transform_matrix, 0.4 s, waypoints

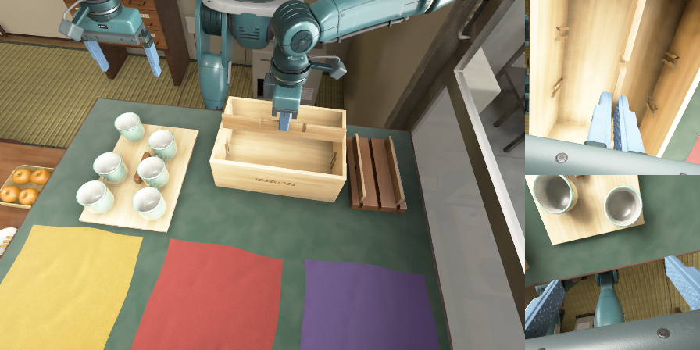R 357 -216 928, 0 0 -100, 0 -100 0, 110. L 433 137 885, 1 1 -100, 100 -2 1, 5. Base. Camera 847 132 1342, -52 -5 -85, -12 99 2
right matrix: 1.000 0.000 0.000 0.357 0.000 -1.000 0.000 -0.216 0.000 0.000 -1.000 0.928; gripper: 0.110
left matrix: 0.022 1.000 0.006 0.433 1.000 -0.022 0.009 0.137 0.009 0.006 -1.000 0.885; gripper: 0.005
base: 0.000 0.000 0.000

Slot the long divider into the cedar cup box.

left matrix: 0.023 1.000 0.007 0.433 1.000 -0.023 0.009 0.138 0.009 0.007 -1.000 0.837; gripper: 0.000
